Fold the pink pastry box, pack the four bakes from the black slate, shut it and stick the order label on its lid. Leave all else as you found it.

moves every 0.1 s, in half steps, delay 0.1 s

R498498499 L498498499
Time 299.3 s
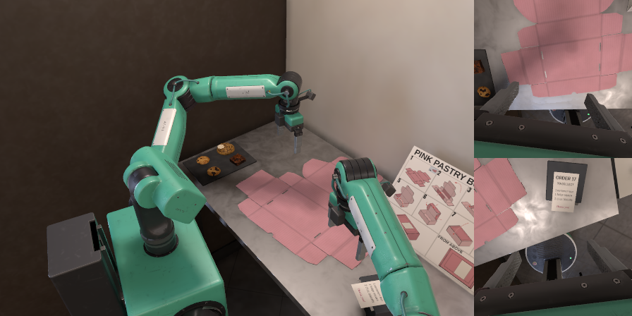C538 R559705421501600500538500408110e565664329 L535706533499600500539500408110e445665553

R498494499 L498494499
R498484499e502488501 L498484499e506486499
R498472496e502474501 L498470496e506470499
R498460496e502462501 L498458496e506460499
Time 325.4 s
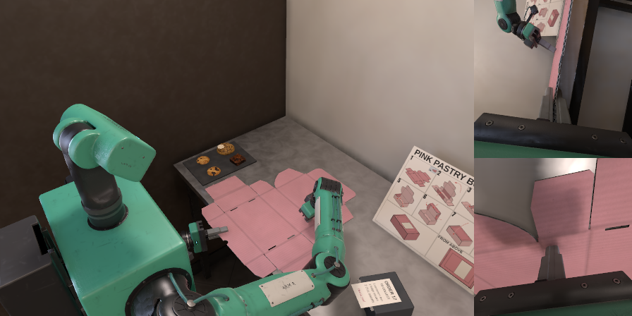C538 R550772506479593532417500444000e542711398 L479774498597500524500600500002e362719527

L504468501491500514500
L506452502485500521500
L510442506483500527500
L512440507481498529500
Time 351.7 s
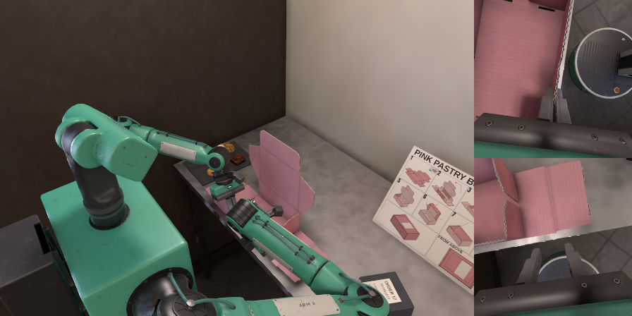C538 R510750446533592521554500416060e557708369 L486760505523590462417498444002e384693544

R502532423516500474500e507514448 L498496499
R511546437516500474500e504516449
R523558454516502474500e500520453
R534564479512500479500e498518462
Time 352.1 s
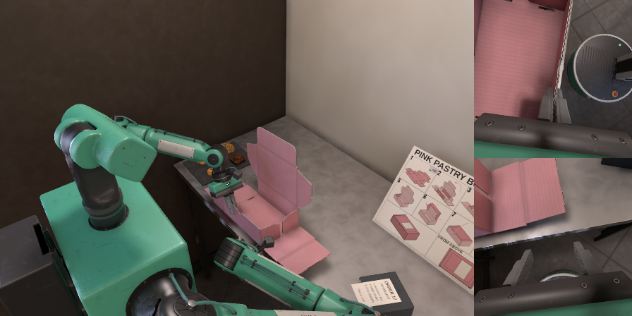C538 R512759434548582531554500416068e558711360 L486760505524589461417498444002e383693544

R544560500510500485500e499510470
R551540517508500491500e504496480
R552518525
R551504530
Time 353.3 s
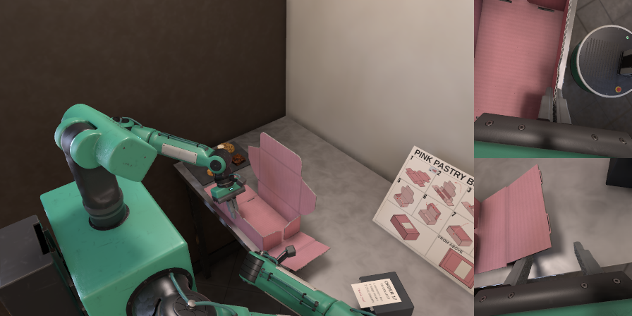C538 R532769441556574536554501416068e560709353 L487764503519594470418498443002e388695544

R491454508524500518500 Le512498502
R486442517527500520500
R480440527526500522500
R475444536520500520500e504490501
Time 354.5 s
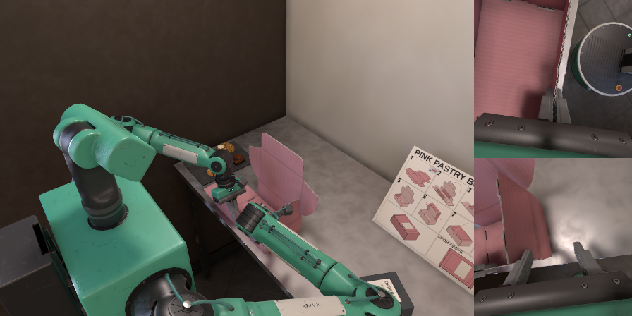C538 R518745465526586543552525418068e561700367 L487764503519594471418499443002e389694545

R503496549478496505500
R502504551474498494500
R505514551476500488500
R508526546482500487500
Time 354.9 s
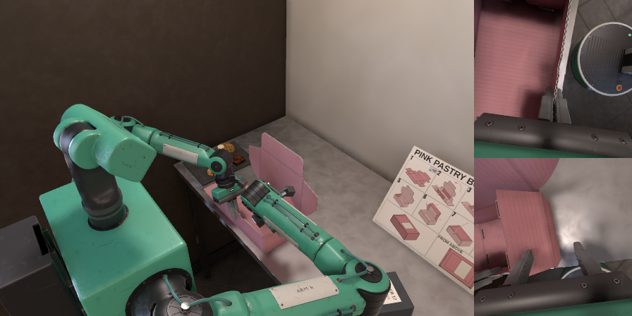C538 R518746476527592528554510416068e556695384 L487764503519594471418499443002e389694545

R512536539487500487500
R512546526493502489500
R514552514499502492500e485516518
R515554504501500493500
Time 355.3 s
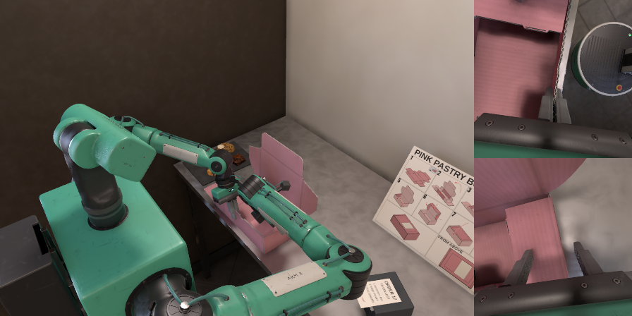C538 R520754482533592522554501416068e552696391 L487764503519594471418499443002e389694545

R515554494502500494500
R517554486
R518550481
R513530485
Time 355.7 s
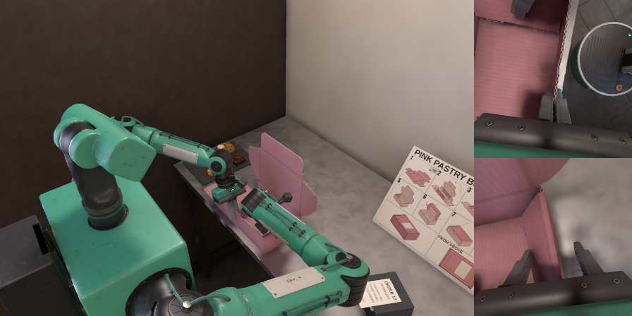C538 R524767481536591523554500416068e551703389 L487764503519594471418499443002e389694545

R504512493
hold
hold
R500500497500500500460
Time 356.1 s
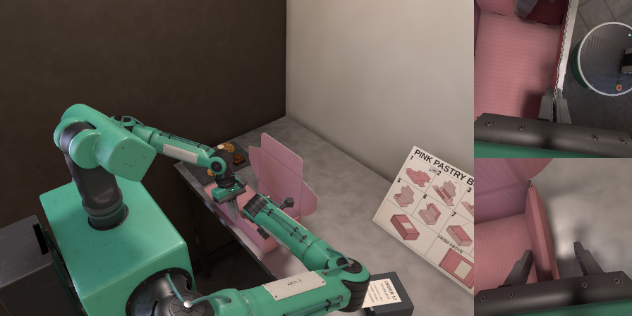C538 R525768480536591523554500416068e551704388 L487764503519594471418499443002e389694545

R500502497500500500460
R503502497498500499460
R511502493497502497464
R513502490
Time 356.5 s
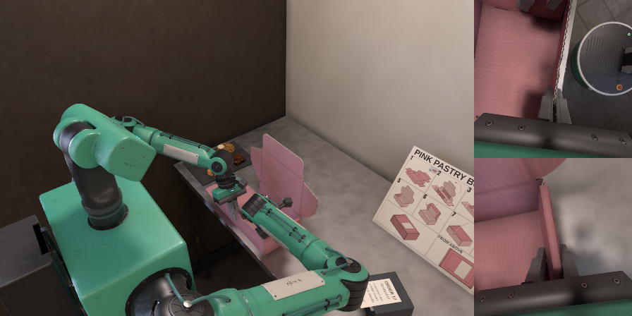C538 R524768480535591524554501416009e551704388 L488764503519594471417499444002e389694545

R504502498
R504498498
R504496498
hold
hold
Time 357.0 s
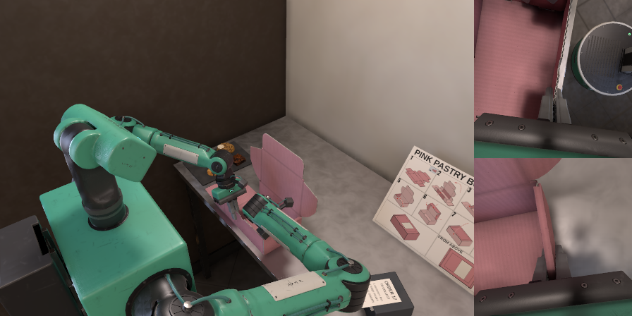C538 R524768480535591523554500416009e551703388 L488764503519594471417499444002e389694545

R504506498500502500506e500496503
R504516498
R504526498
R504534498
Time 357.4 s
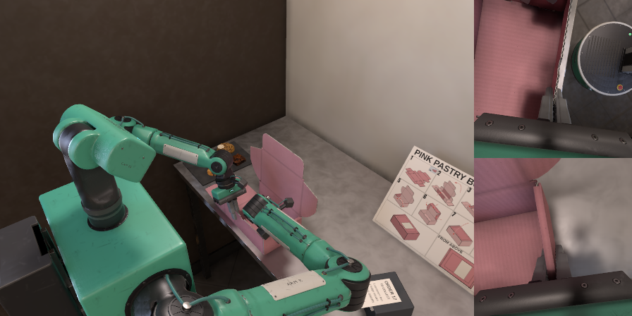C538 R524768480535591524555501416010e552703388 L487764503519594471417499444002e389694545

R504540498498504499506
R504538498
R504532498
R504530498
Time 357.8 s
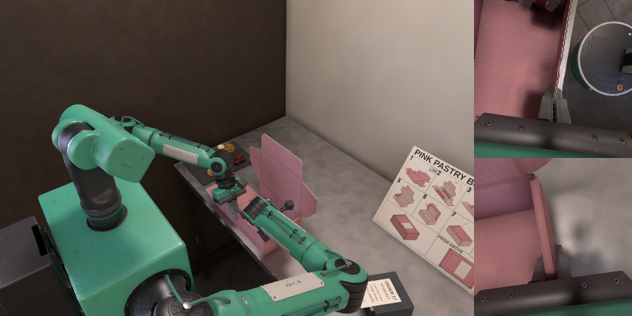C538 R524771480535591523554500416010e551705389 L487764503519594471417499444002e389694545

hold
hold
R504532498501502498526
R505534497500502497500
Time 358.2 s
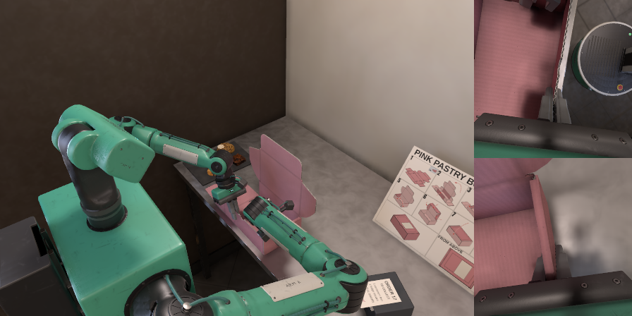C538 R524771480534591522554500416011e551705389 L487764503519594471417499444002e389694545

R509532495498502493500
R511530493495502488500
R512530492493502486500
R512530492495502488500
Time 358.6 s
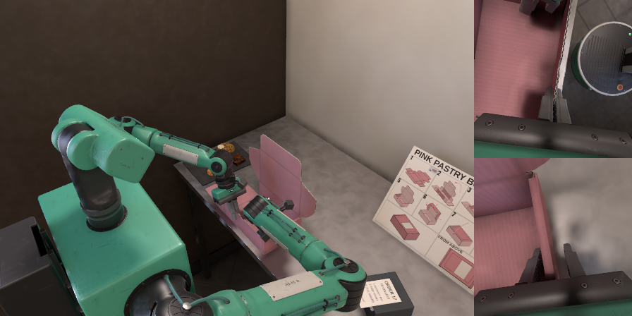C538 R524772479536592517554495416035e550704390 L487764503519594471417499444002e389694545

R511530493496500489500
hold
hold
R505524504511502496464 L494514501499500504522
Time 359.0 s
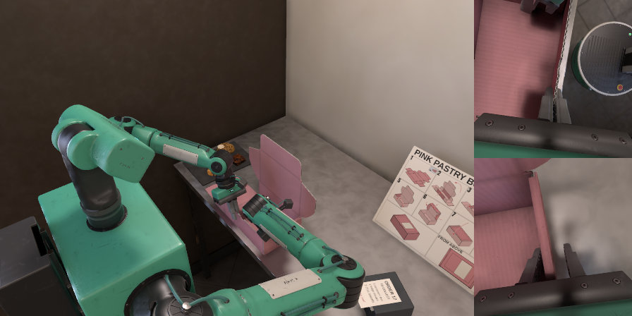C538 R525772479537592515554492416035e549704391 L487764503519594471417499444002e389694545

R502518510519502503500 L493510502
R502514507e503506490 L492496506500500503500
R507510501 L494464510
L488434521501500498500
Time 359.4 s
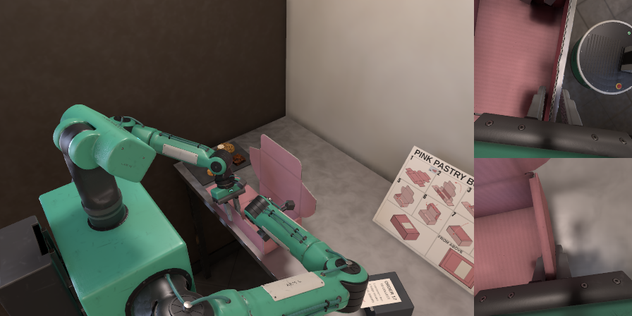C538 R524772480533592521554500416009e551704389 L486762504518594471418498443024e388693545

L485418534498498499500
R506510499 L486430545490486502500
R506510499505502494500 L492454553485474506500
L498474553484470510500
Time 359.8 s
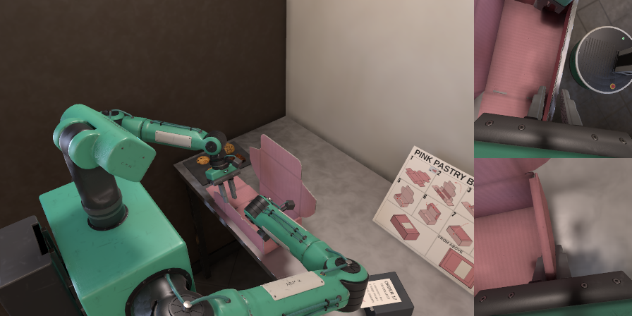C538 R524772480533592521554500416009e551704388 L483748514520592467424494436024e380686545

L500486550483470511500
L501494545481470510500
L501496545481468510500
L503494547483468511500
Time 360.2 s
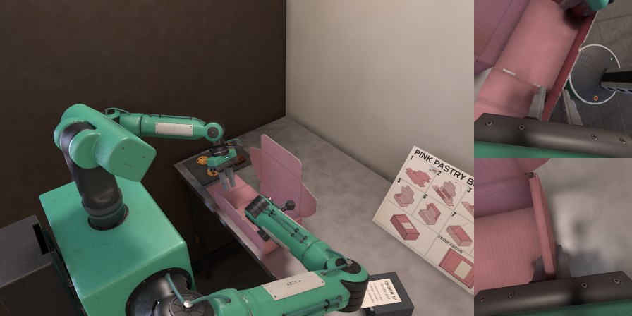C538 R524772480533592521554500416009e551704388 L483745525521589459442478422024e379686545

L501494548483470511500
L501496545484470510500
L501496545482470509500
L503494547481470510500
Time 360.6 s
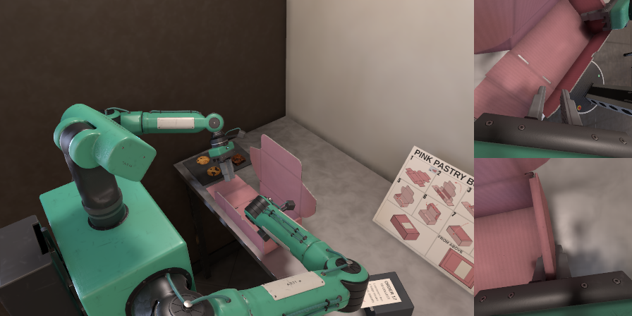C538 R524772480533592521554500416009e551704388 L484744536525584452463462415024e379686544

L503494547483470511500
L503494547483470511500e513498503
L503494547483470511500
L506496546482470509500
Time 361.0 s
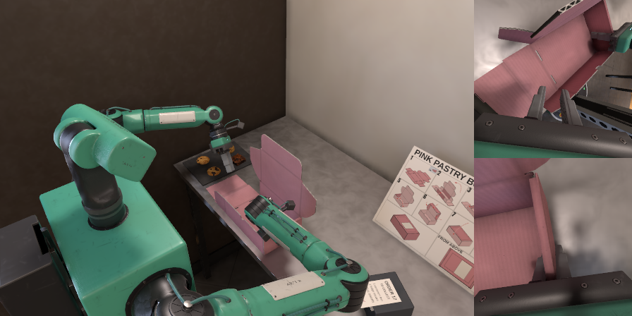C538 R524772480533592521554500416009e551704388 L484743547529579447487448416024e381686545

L508500543482470509500
L514506543481468510500
L522512542481470510500
L532524540481472510500
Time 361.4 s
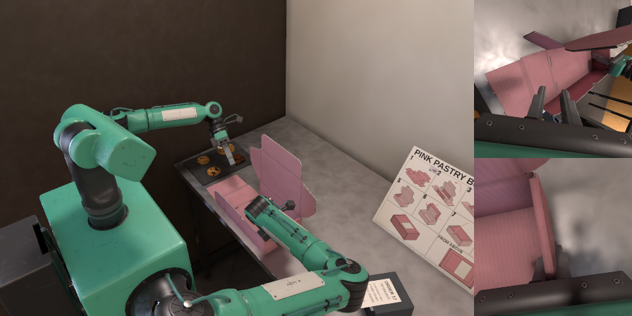C538 R524772480533592521554500416009e551704388 L486744556536574443508437423024e383688545

L539532538479472509500
L544538537479470509500
L546540533479472509500
L538532524485480506500e559520495
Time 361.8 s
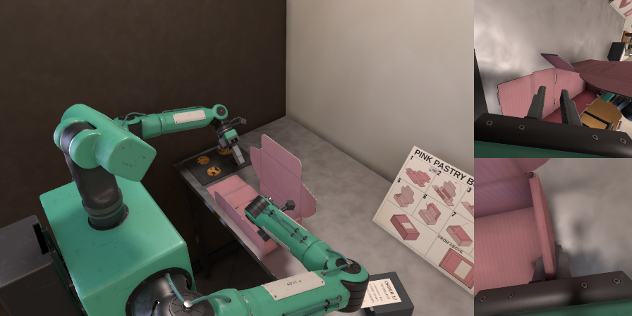C538 R524772480533592521554500416009e551704388 L496753566544566440530426440024e398695545

L524522515492486504500
L512508507496492502500
hold
hold
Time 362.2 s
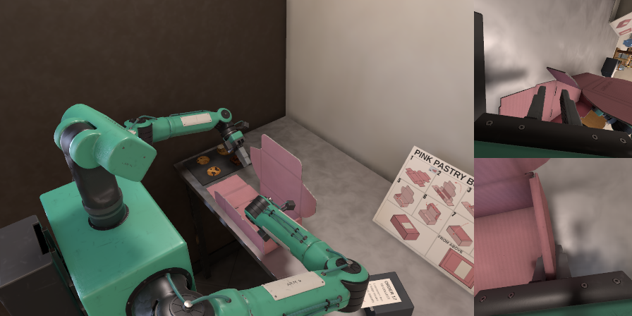C538 R524772480533592521554500416009e551704388 L500756568547564439535423446024e403697544

hold
L510504498502500501475
L520512498500502503500
L537522497497504503500
L551528495497504503500
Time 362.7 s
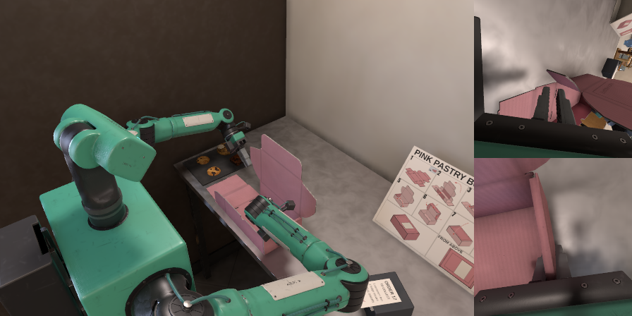C538 R524772480533592521554500416009e551704388 L503758569546565439535424446000e411699543

L555532491497502503500
L551530488499502504500
L541526477500502503500
L531518466
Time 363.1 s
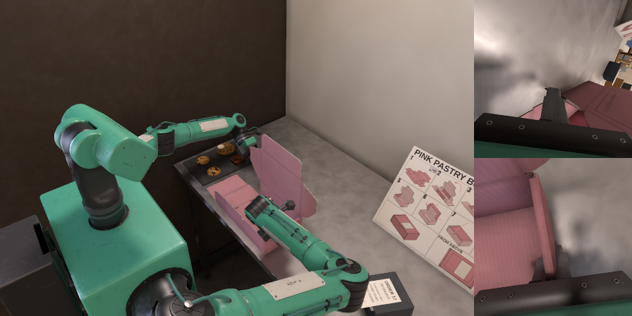C538 R524772480533592521554500416009e551704388 L514764567543564436536423446000e427703538

L524516462
L522514461
L523514460
L517512464
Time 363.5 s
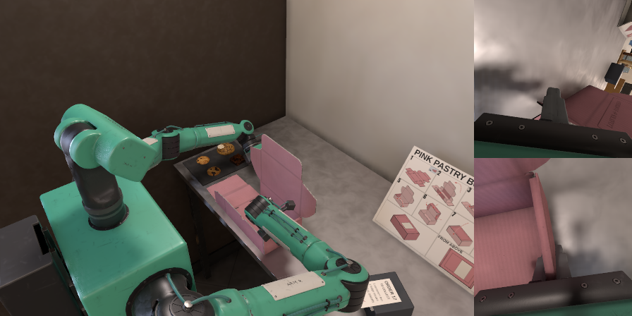C538 R524772480533592521554500416009e551704388 L519768560542565436536424446000e427705538

L486508486e483500504
L452502507e460492513
L434500513505500504500
L432502503510500506500
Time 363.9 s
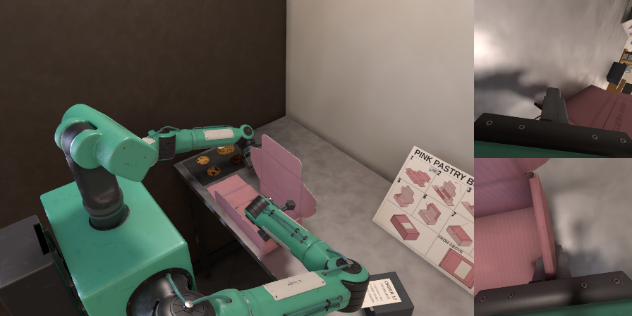C538 R524772480533592521554500416009e551704388 L515770557542565437536424446000e417704540

L435502490513498506500
L439502480512494502500
L452502476512488492500
L469500474514482483500
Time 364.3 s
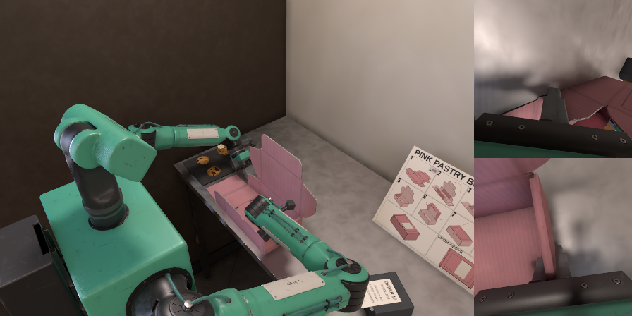C538 R524772480533592521554500416009e551704388 L501771555543572445540430440000e397700543

L481498473517478483500
L489498475520478485500
L493498474525482492500
L496500471528486497500e469468503
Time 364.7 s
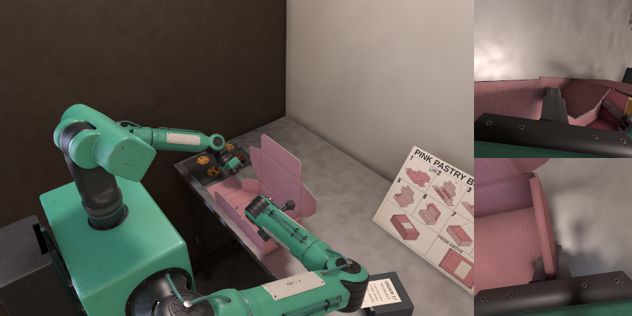C538 R524772480533592521554500416009e551704388 L497772550559572464542435437000e381696543

L499500470531490503500
L500500472532494509500
L502500470531496513500
L504500470530498517500
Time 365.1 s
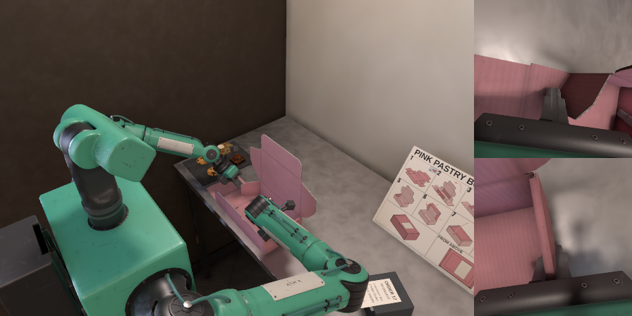C538 R524772480533592521554500416009e551704388 L497772544558580485548452427000e380690544

L507500470530498520500
L509498471530498517500
L515498466530500517500e550506505
L524498462530500517500e564510504
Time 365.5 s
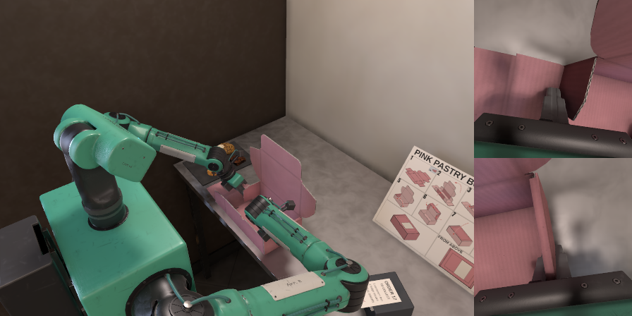C538 R524772480533592521554500416009e551704388 L498772537546589505554476419000e388690545

L538498464528500513500e577514502
L548498467525498508500e578522497
L556498477517500504500e576522493
L558500486510500503500e569516492
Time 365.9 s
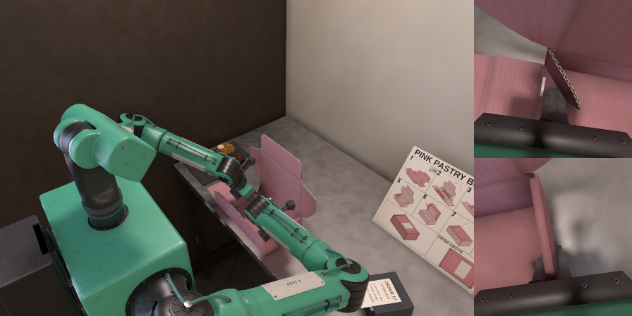C538 R524772480533592521553500415009e551704388 L507772529538590523555497417000e403694545

L539500494504500501500
hold
hold
hold
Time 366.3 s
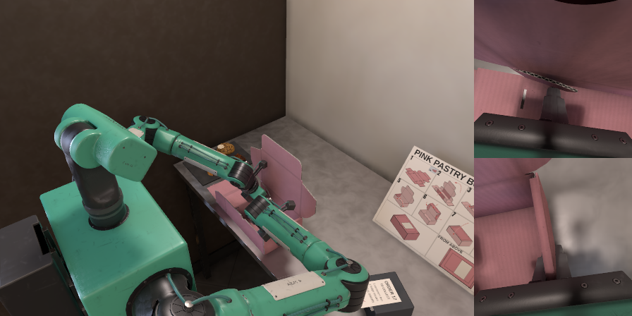C538 R524772480533592521553500415009e551704388 L514772528537589525555501417000e409695544

hold
L487498500
L469498503496500499500
L451498511488500498500
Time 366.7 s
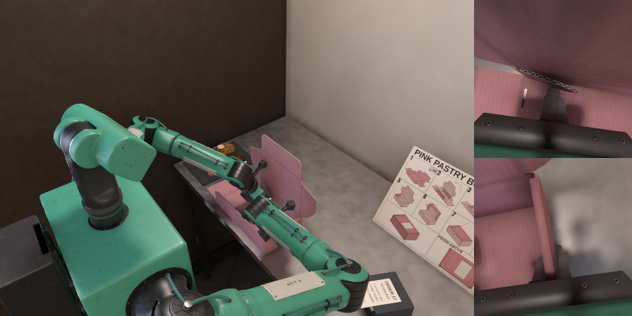C538 R524772480533592521553500415009e551704388 L512772528538589525555500417000e405695545

L438498521481500497500
L432498532474502499500
L430496538471502504500
L427492538473504511500
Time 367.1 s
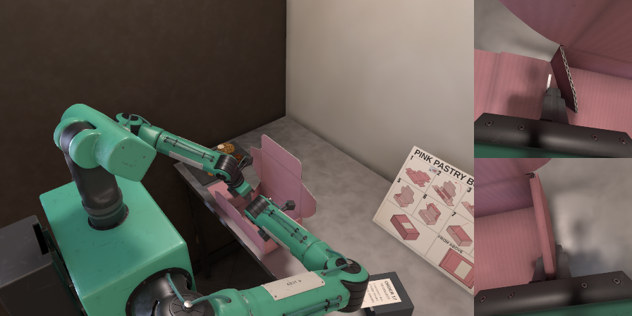C538 R524772480533592521553500415009e551704388 L498772534539592510555486417000e388690545

L421490533479504516500
L416490526486504520500
L412492521492504519500
L410494508493504518500
